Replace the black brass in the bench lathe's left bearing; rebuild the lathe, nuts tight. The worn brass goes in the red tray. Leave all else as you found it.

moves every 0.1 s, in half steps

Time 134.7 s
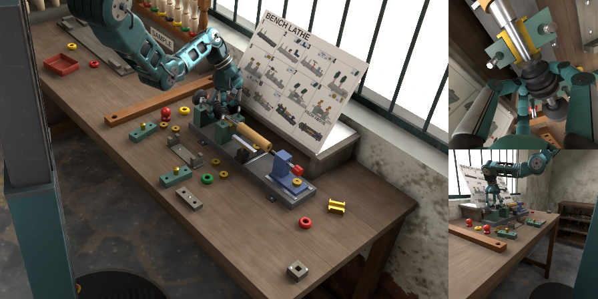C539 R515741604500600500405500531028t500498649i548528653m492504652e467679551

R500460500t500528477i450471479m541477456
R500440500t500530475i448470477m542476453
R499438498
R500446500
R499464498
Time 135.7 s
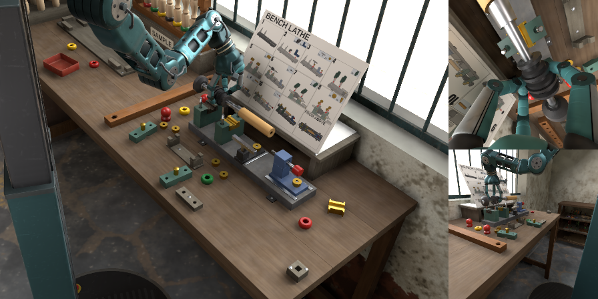C539 R515727604501600501405500531027t500499649i548528653m492504652e466679551

R457496452
R451510443499500502500
R449532444499500504500
R455546450
R458554456
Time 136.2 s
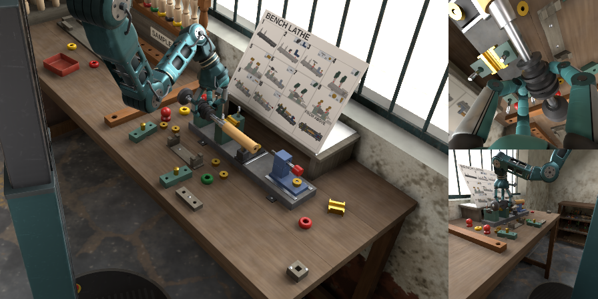C539 R504733591499600501405499531027t500499649i548528653m492504652e457689537

R460554455499502502500
R457550452499502504500
R455542450
R464528460
R477516471
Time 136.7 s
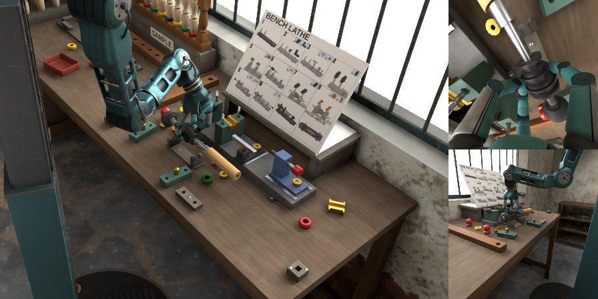C539 R492749578498600502405498532027t500499649i548528653m492504652e449694523

R487504485
R494500493
R498496499
hold
R499492498499500502500
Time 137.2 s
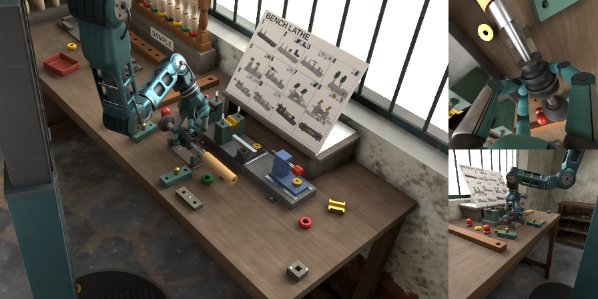C539 R490750577498600502405498532027t500499649i548528653m492504652e448694520

hold
R499492498
hold
R498494499
R498506499498498501500
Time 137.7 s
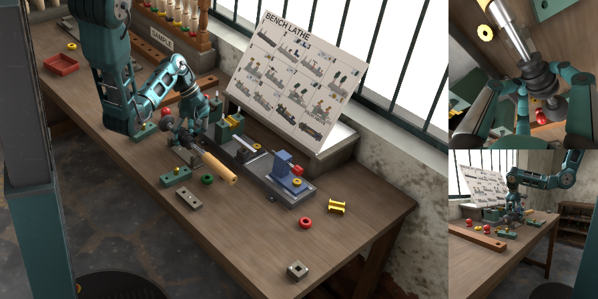C539 R490751576498600502405497532027t500499649i548528653m492504652e448694520

R498518499
R499520498
R499514498498500501500
R499512498
R500512500
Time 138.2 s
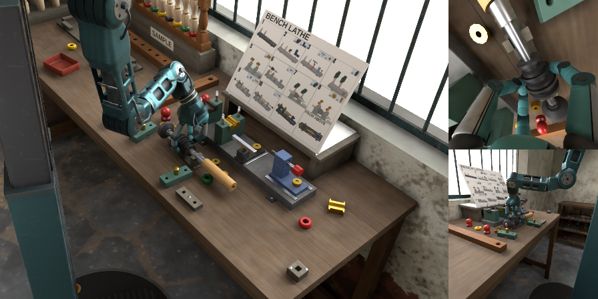C539 R490757576498600501405498531027t500499649i548528653m492504652e448694520

R500504500
R498498499
hold
hold
R499504498500500500500t500494501i495497501m513492490
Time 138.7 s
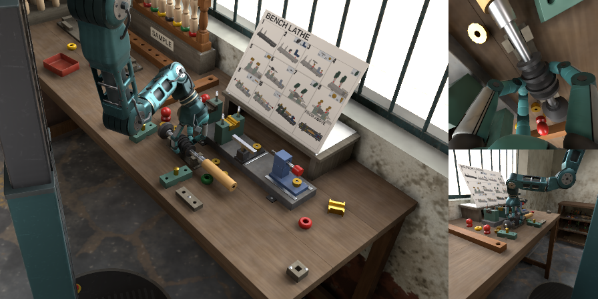C539 R490758576498600501405498531027t500499649i548528653m492504652e448694521

Rt500487503i518511498m494504500
Ri522512496
R499504498500500500500i524514494m492505501
Rt500497501i504502499m490506502
Ri492495502m496502501
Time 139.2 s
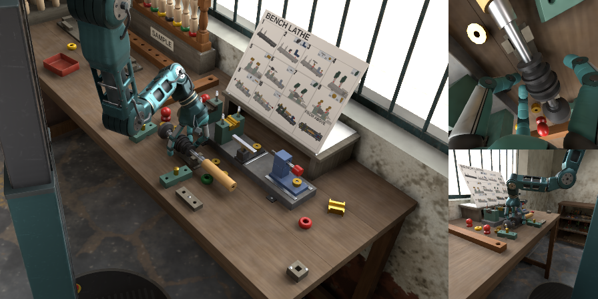C539 R490758576499600501405498531059t500486652i569540650m483510653e448694520

Ri487492503m501500500
hold
Ri495497501m503498500
Rm502499500
hold
hold
